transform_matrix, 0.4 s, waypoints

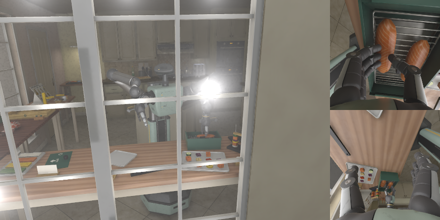R 405 -380 256, 6 22 -97, -97 24 0, 126, tips 0 -75 145, 23 74 147, 0 74 147, -23 74 147. L 506 115 85, -6 4 -100, 88 -48 -7, 15, tips 0 17 144, 23 -17 146, 0 -16 146, -23 -16 146. Base. Camera 1850 -973 784, -85 45 -28, 48 88 -3
right matrix: -0.230 -0.971 0.057 0.405 -0.946 0.237 0.222 -0.380 -0.230 -0.003 -0.973 0.256; gripper: 0.126; thumb: 0.000 -0.075 0.145; index: 0.023 0.074 0.147; middle: 0.000 0.074 0.147; ring: -0.023 0.074 0.147
left matrix: 0.478 0.876 -0.064 0.506 0.878 -0.477 0.038 0.115 0.003 -0.074 -0.997 0.085; gripper: 0.015; thumb: 0.000 0.017 0.144; index: 0.023 -0.017 0.146; middle: 0.000 -0.016 0.146; ring: -0.023 -0.016 0.146
base: 0.000 0.000 0.000

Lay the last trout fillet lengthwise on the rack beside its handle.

right matrix: -0.230 -0.971 0.057 0.406 -0.946 0.237 0.223 -0.381 -0.230 -0.002 -0.973 0.255
left matrix: 0.458 0.886 -0.065 0.491 0.889 -0.457 0.038 0.088 0.004 -0.075 -0.997 0.083; gripper: 0.000; thumb: 0.000 0.013 0.143; index: 0.023 -0.016 0.146; middle: 0.000 -0.015 0.146; ring: -0.023 -0.015 0.146
base: 0.000 0.000 -0.001
